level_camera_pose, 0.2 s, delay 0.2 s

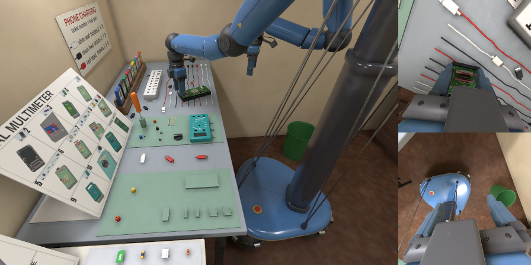R 255 410 975, 0 100 0, 36 0 93, 94. L -115 460 867, 0 100 0, -48 0 88, 51. Base. Camera 509, -3 65 76, 100 4 0
R564603494500600500536500593094 L471615467500600500452500588051 B500500500

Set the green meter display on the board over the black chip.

L469611448500600500419500559040
